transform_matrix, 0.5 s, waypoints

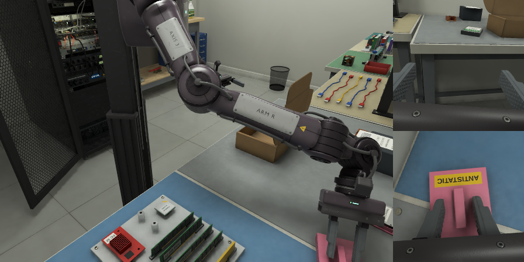R 526 -583 34, -13 -58 -81, -97 23 0, 36. L 334 362 30, 70 -71 -7, -71 -70 -1, 110. Base. Camera 258 -950 520, -8 86 -50, 100 9 0
right matrix: -0.183 -0.974 -0.132 0.526 -0.786 0.226 -0.575 -0.583 0.590 -0.002 -0.807 0.034; gripper: 0.036
left matrix: 0.044 -0.713 0.699 0.334 -0.055 -0.701 -0.711 0.362 0.997 -0.007 -0.071 0.030; gripper: 0.110
base: 0.000 0.000 0.000

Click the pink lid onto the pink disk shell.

right matrix: -0.182 -0.974 -0.133 0.525 -0.786 0.225 -0.575 -0.583 0.590 -0.001 -0.807 0.034; gripper: 0.010
left matrix: 0.043 -0.713 0.700 0.334 -0.056 -0.701 -0.711 0.362 0.998 -0.008 -0.070 0.030
